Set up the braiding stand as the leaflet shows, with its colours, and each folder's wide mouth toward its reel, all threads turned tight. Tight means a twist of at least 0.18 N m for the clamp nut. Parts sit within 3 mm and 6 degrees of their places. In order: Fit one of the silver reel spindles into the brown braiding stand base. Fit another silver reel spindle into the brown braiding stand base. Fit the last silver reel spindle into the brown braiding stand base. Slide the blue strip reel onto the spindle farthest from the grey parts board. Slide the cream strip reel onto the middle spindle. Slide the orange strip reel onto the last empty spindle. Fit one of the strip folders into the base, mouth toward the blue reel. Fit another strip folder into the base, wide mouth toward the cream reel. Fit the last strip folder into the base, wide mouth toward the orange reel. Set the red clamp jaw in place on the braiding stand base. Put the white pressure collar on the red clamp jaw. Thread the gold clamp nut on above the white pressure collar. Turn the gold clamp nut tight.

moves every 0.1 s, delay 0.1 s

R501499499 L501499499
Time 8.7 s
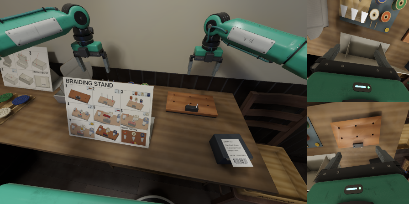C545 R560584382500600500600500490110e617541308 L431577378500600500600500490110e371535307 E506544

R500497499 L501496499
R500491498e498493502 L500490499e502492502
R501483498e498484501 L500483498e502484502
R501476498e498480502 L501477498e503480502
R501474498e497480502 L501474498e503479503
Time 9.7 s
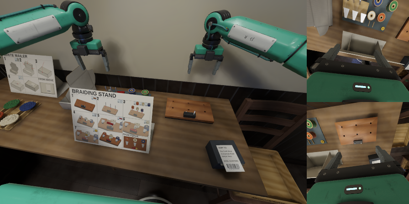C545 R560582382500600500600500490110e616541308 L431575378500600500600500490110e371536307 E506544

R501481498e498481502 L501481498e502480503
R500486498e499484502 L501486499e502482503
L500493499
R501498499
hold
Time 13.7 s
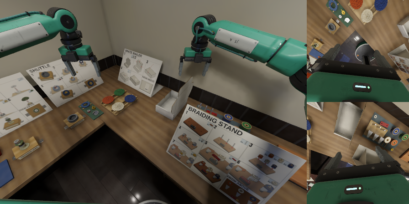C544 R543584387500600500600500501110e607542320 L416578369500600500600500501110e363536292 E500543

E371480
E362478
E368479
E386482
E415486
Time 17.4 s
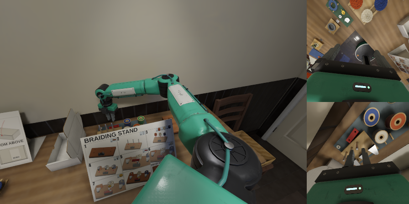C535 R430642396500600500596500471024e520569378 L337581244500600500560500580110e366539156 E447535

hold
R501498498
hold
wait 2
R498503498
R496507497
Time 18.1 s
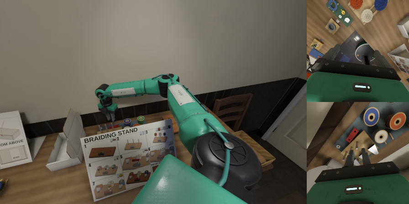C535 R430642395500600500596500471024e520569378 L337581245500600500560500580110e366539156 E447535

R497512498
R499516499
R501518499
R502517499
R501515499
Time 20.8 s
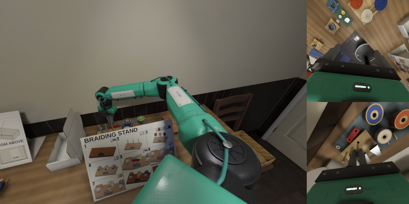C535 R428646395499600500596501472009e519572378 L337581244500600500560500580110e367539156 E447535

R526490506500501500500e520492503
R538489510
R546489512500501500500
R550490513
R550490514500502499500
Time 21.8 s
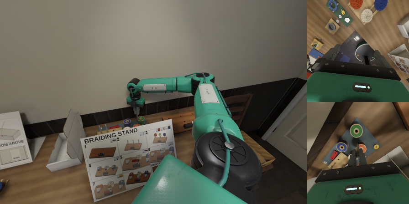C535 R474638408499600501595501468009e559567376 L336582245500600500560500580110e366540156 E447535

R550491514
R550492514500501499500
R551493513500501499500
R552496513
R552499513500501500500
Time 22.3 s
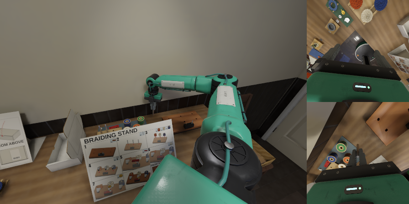C535 R502634417500600500594500466009e580566369 L336582245500600500560500580110e366540156 E447535

R551501513501502500500
R550503513
R551504513500501499500e520502486
R551504514500502499500e518503487
R551503514e516502487
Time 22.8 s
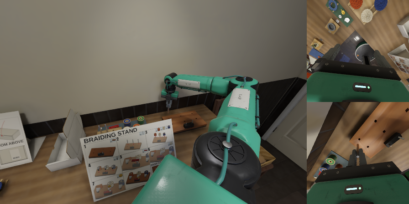C535 R531636425500600500593500463009e594564360 L336581245500600500560500580110e366539156 E447535

R551503513500501500500e514501489 Le499501502
R552504513500501500500
R550504513501502500500
R549504512
R546503512500501499500
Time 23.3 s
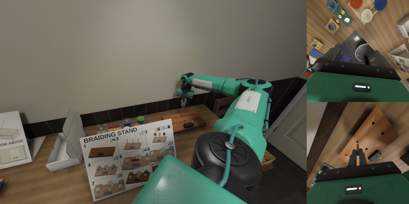C535 R559638433500600500592500461009e602564353 L336581245500600500560500580110e365540156 E447535

R542504510
R537505509
R529507507501501500500
R521510505
R512512502
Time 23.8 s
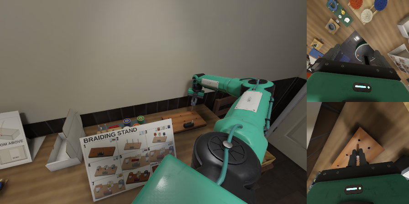C535 R579643439500600500591500460009e603564352 L336581245500600500560500580110e365540156 E447535

R505511500
R501506498
R500501498
hold
hold
R500498499
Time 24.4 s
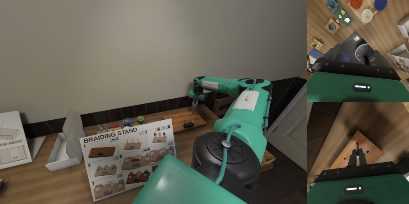C535 R581647439500600500591500460009e602564353 L336581245500600500560500580110e365540156 E447535

hold
R498498499
hold
hold
hold
R500503499
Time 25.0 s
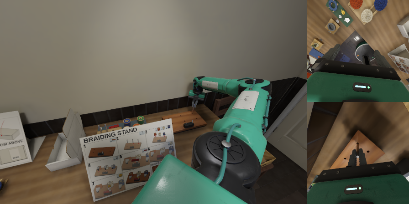C535 R580647440500600500591500460009e602564353 L336581245500600500560500580110e366540156 E447535

R499508499500501500500
R499507499
R500504499500500501500
R500503499
R500503498500500500500
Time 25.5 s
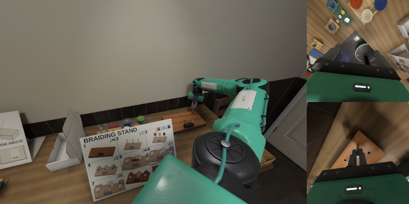C535 R580650440500600500591500459009e601564354 L336581245500600500560500580110e366540156 E447535

R500506499
R500509499
R501507499
R500504499
R500501498
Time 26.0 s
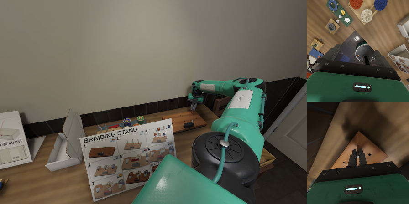C535 R580655440500600499591500459009e599565355 L336581245500600500560500580110e366540156 E447535

hold
hold
hold
R500500499500500500510
hold
hold
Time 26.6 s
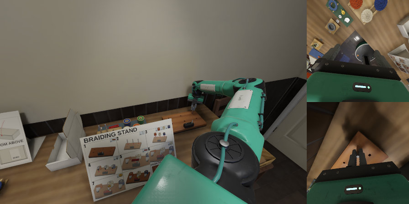C535 R580655440500600500591500459010e599565356 L336581245500600500560500580110e366540157 E447535

R500499498
R500491498
R499477498
R490468495500500500505e508502493 Le499501502
R476468491
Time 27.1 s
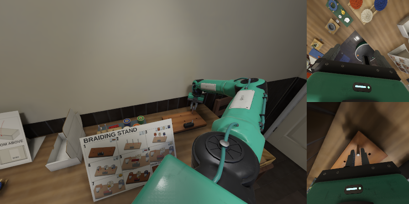C535 R580651440500600500591500459019e601564354 L336581245500600500560500580110e366540156 E447535

R463475489
R454487486
R449494484
R448496484
R449497484
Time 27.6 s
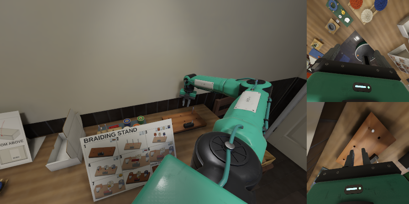C535 R559641434500600500591500459024e602565353 L336581245500600500560500580110e365540157 E447535

R449498484
R449498483
R449497483
R449497484
R449497484
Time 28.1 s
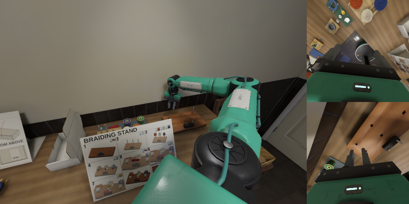C535 R530640425500600500591500459024e594565360 L336581245500600500560500580110e365540156 E447535

R449497484
R449497484
R450498484e469499517 Le499500503
R449498484e466498517
R449496484e465500516
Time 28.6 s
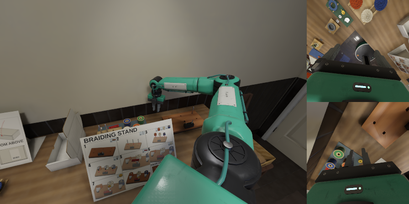C535 R502640417500600500591500459024e580566368 L336581245500600500560500580110e366540156 E447535

R450497483e463501515
R450497484e461499514
R449497485
R449497484
R449498483
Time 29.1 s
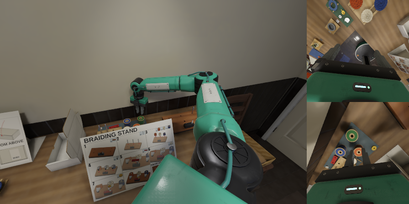C535 R474638409500600500591500459024e560565376 L336581245500600500560500580110e366540156 E447535

R449498484
R449497484
R450497484
R451498485e450499500
R454498486
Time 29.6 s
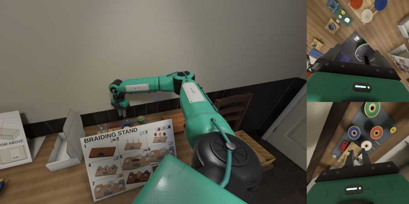C535 R445638400500600499591499459024e535566379 L336581245500600500560500580110e366540156 E447535

R457497487
R463499488
R469502489
R477506492
R487511495
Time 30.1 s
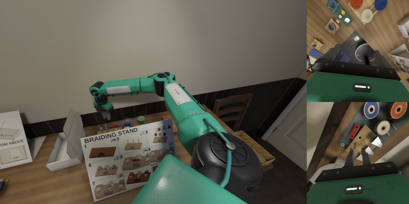C535 R423638393500600499591499459024e514567377 L337582245500600500560500580110e366540156 E447535

R495511498
hold
R501500499501500500500
hold
hold
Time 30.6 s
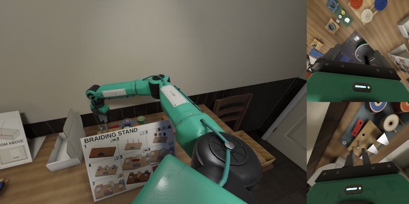C535 R419642392500600500591500459024e509569376 L337582244500600500560500580110e366540156 E447535

hold
hold
R503499500
hold
hold
hold
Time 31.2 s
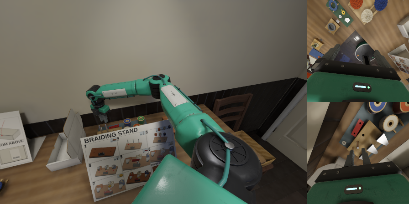C535 R419642392500600500591500459024e510569376 L337582244500600500560500580110e366540156 E447535

R501510499
R501520499
R501523499
R501521499
R501519499
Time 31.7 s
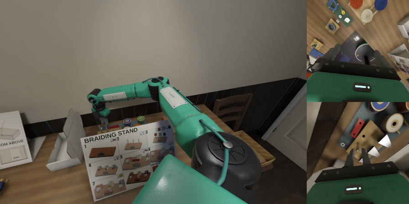C535 R419649392500600500591500459024e509572375 L337582244500600500560500580110e366540156 E447535

R501513500
R501508499
R501505499
hold
hold
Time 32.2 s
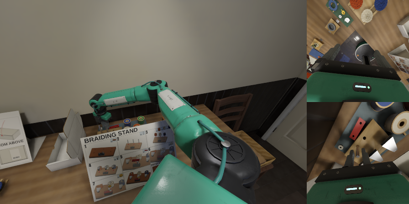C535 R419657392500600500591500459024e508576375 L337582244500600500560500580110e366540156 E447535

R501499499500500501476
hold
hold
hold
R501498500
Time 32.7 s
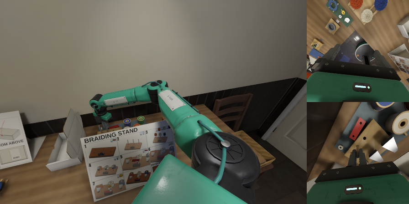C535 R419657392500600500591500459009e508576375 L337582244500600500560500580110e366540156 E447535

R501495500
R501491499
R501487499
R501483499
R501481499
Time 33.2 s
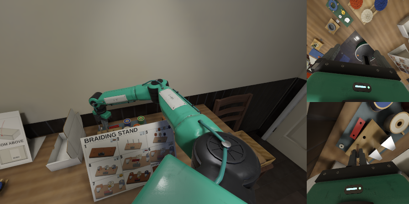C535 R419653392500600500591501459009e509575375 L337582244500600500560500580110e366540156 E447535

R501481500
R501487500
R501495499
hold
hold
hold
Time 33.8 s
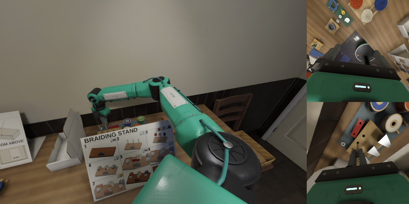C535 R419647392500600500591500459009e510572376 L337582244500600500560500580110e366540156 E447535

R513495502
R526491506
R538490510e529492507
R545491512
R549491513
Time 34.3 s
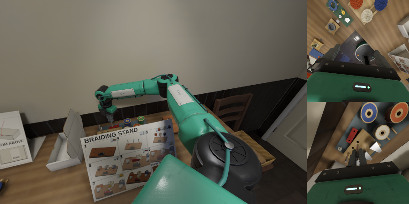C535 R431644395499600501591501459009e520569378 L337582244500600500560500580110e366540156 E447535

R549491513
R549491513
R550492513
R550492513
R550492513
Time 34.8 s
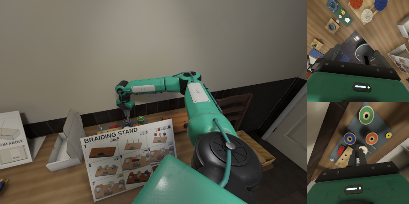C535 R458639403499600500591501459009e545567379 L337582245500600500560500580110e366540156 E447535

R550492513
R550492514500500499500
R550491513
R549491513
R550493513
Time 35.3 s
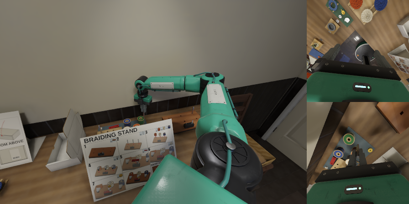C535 R486635411500600500591500459009e568566374 L336581245500600500560500580110e366540156 E447535

R550495513
R550497513
R550500513
R549503513
R549506513
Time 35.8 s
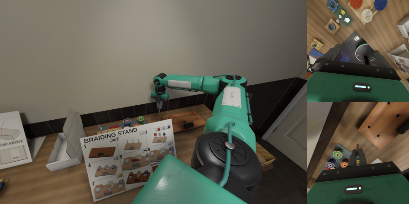C535 R513635420500600500591500459009e586565365 L336581245500600500560500580110e366540156 E447535

R549507512
R548507512
R547507512e513501489
R544507511e511503491 Le500497503
R539507510e509503493
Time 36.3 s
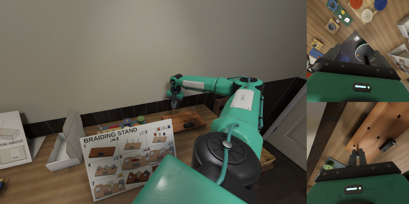C535 R540639427500600500591500459009e597564357 L336581245500600500560500580110e365540156 E447535

R534507508
R528510506
R519512504
R511513502
R504511500
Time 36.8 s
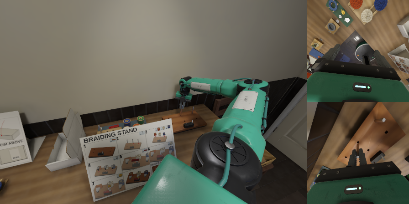C535 R555646432500600500591500459009e601565354 L336581245500600500560500580110e366539156 E447535

R500505498
R500500498
hold
hold
hold
hold
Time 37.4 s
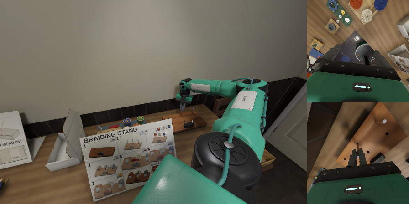C535 R555648432500600500591500459009e600565355 L336581245500600500560500580110e366539156 E447535

R499498499
R498498498
hold
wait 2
R500502499
R501505499
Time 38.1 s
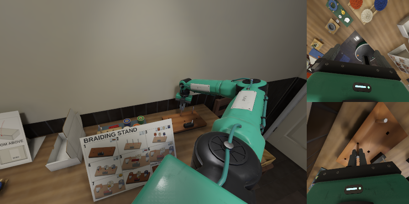C535 R555648432500600500591500459009e600565355 L336581245500600500560500580110e366539156 E447535

R501505499
R500503499
R500503499
R500503498
R500506498
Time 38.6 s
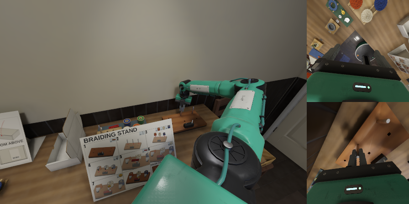C535 R555651432500600500591500459009e599565356 L336581245500600500560500580110e366539156 E447535

R500509499
R500507499
R500504498
hold
hold
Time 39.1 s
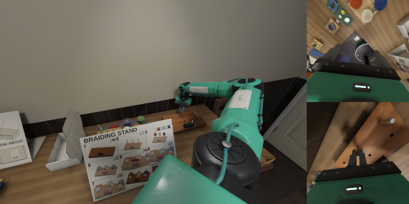C535 R555655432500600500591500459009e598565356 L336581245500600500560500580110e366539156 E447535

R500500499500499500510
hold
hold
hold
R500490498
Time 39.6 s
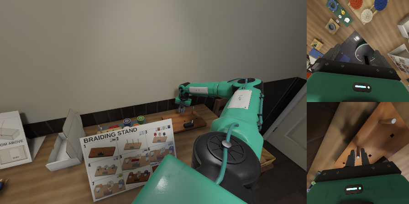C535 R555656432500600501592500460019e598565357 L336581245500600500560500580110e366539156 E447535

R499477498
R491469496500499500505
R478467492500497500500
R466474489500495500500
R456486486500495500500
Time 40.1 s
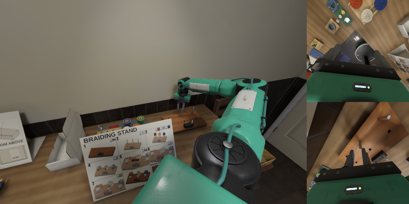C535 R550644431500600501592500462024e600564355 L336581245500600500560500580110e365539156 E447535

R451494485499495500500
R450497485499495500500
R450497484500495500500
R450497483500495500500
R450497484500495500500
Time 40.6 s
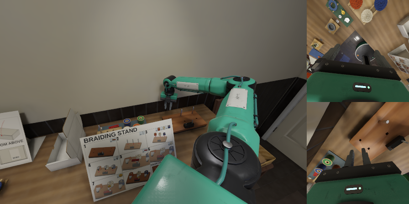C535 R524640423501600500596500471024e592565361 L336581245500600500560500580110e366539156 E447535

R450497485500495501500e470499518 Le499500503
R450498484500495501500e469498517
R450497485500495500500e466499517
R451498484500495500500e465500516
R450497484500495500500e463499515
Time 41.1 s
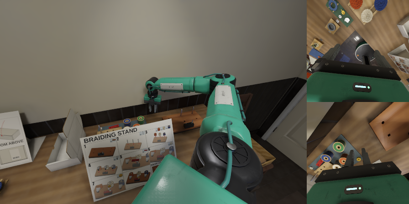C535 R496640415501600500598499480024e576565370 L336581245500600500560500580110e366539156 E447535

R450497484500495500500
R450497485500495501500
R451497485500495501500
R451497484500495500500
R451497484500495500500
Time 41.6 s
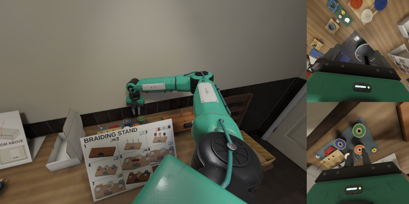C535 R468638407500600500600500490024e555565377 L336581245500600500560500580110e366539156 E447535

R450497484500495501500
R450497485500495501500e451499503
R451498485501495500500
R451497485501495500500
R452498485500495500500
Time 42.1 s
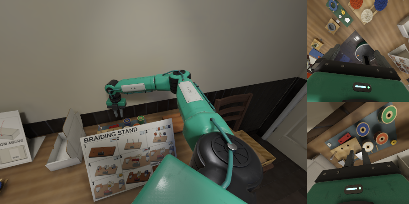C535 R440637398500600500600500500024e530565379 L336581245500600500560500580110e366539156 E447535

R455498486500495501500
R459498487500496501500
R464499489501497501500
R470502490501497500500
R478506493500497500500
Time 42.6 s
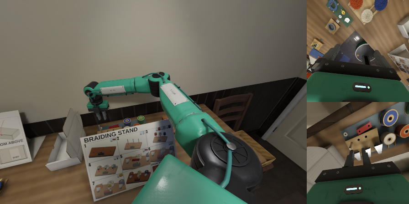C535 R416637391500600500600500508024e507566375 L337581244500600500560500580110e367539156 E447535

R488511496
R496510498
R500504499
R501500500
hold
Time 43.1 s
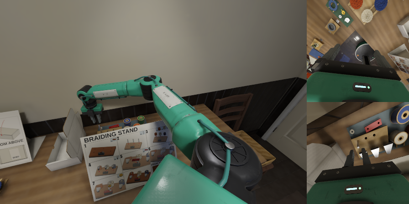C535 R409641389501600500599499510024e500569373 L337581244500600500560500580110e367539156 E447535

hold
hold
hold
R503499499
hold
hold
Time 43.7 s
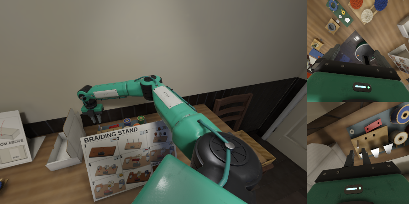C535 R409641389500600500599500510024e500569373 L337581244500600500560500580110e367539156 E447535

hold
R501509500
R501520500
R502524499
R501522499
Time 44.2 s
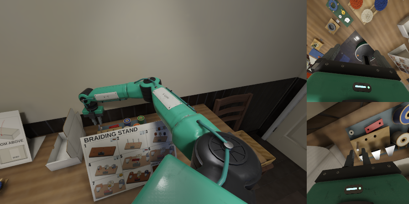C535 R409647389501600500599499511024e499571373 L337581244500600500560500580110e367539156 E447535

R501518499
R501513499
R501508499
R502505499
hold
